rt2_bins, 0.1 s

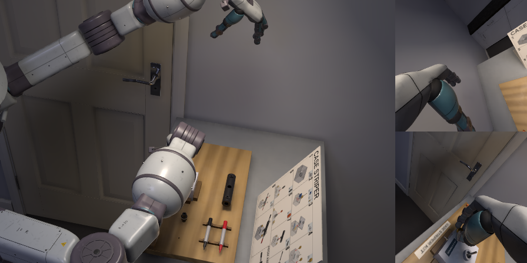R 733 23 96, 1 3 -100, 7 100 4, 9, tips 20 44 154, 34 72 155, 9 76 155. L 939 195 478, -16 34 -93, -99 -4 15, 119, tips 21 14 152, 30 -130 154, 6 -130 154. Base. Camera 548 -1089 1157, 17 76 -63, 98 -17 6

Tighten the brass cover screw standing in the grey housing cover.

0 128 129 128 128 128 103 255 129 137 125 127 123 126 127 124 126 128 128 128 128 128 128 0 128 128 128 128 128 128 128 128 128 128 128 128
